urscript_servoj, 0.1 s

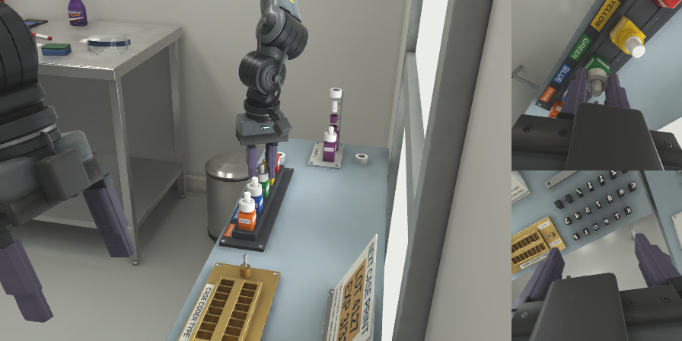R joints -19 -4 4 127 9 -87 -14, 380 -274 272, 34 0 -94, 0 -100 0, 94. L joints 32 59 -90 100 -40 -35 -112, 251 315 78, 0 0 -100, 73 68 0, 27. Torso joints 757. Base. Camera 713 -544 586, -43 78 -46, 87 49 1
servoj([-0.3366, -0.0629, 0.0730, 2.2147, 0.1518, -1.5244, -0.2474]) # right
rq_move(0) # right
servoj([0.5500, 1.0256, -1.5638, 1.7540, -0.6946, -0.6049, -1.9540]) # left
rq_move(181) # left
set_torso([0.757])
set_base([0.000, 0.000, 0.0000])

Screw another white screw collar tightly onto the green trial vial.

servoj([-0.3366, -0.0637, 0.0742, 2.2147, 0.1516, -1.5248, -0.2488]) # right
servoj([0.6091, 1.0219, -1.6456, 1.7535, -0.6716, -0.5902, -2.3650]) # left
rq_move(214) # left
